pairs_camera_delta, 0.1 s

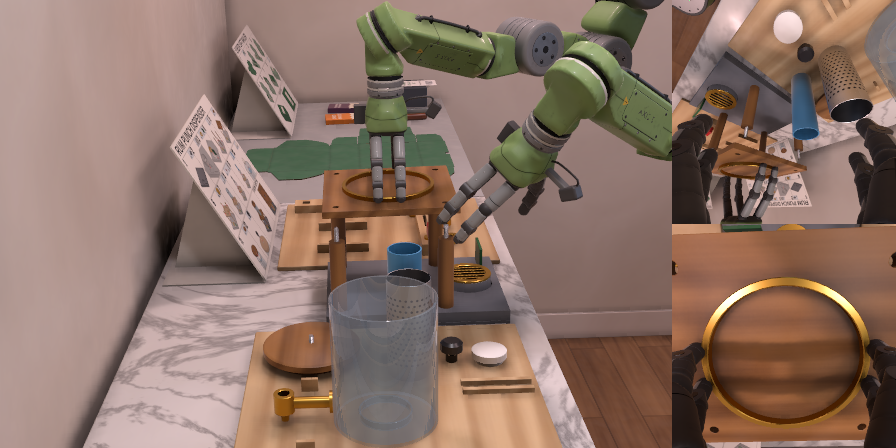R 87 -72 1583, 4 93 36, -1 36 -93, 126, tips 19 -78 144, 18 81 143, -18 81 142, -18 -78 144. L 213 -17 1328, -37 64 67, -72 27 -65, 126, tips 18 74 146, 18 -74 147, -18 -74 147, -18 74 146. Base. Camera 697, -4 -94 -35

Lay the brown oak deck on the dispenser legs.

R: position x=+2 y=+5 z=-12 rotation rx=-0.4 ry=-0.3 rz=-0.3 grip=-1 thumb thumb_x=+0 thumb_y=+17 thumb_z=+6 index index_x=+0 index_y=-29 index_z=+9 middle middle_x=+0 middle_y=-23 middle_z=+7 ring ring_x=+0 ring_y=+29 ring_z=+7 | L: position x=+0 y=+0 z=+0 thumb thumb_x=+0 thumb_y=-1 thumb_z=+1 index index_x=+0 index_y=+0 index_z=+0 middle middle_x=+0 middle_y=+0 middle_z=+0 ring ring_x=+0 ring_y=+0 ring_z=+0 | base forward=+0 left=+0 turn_left=+0.0
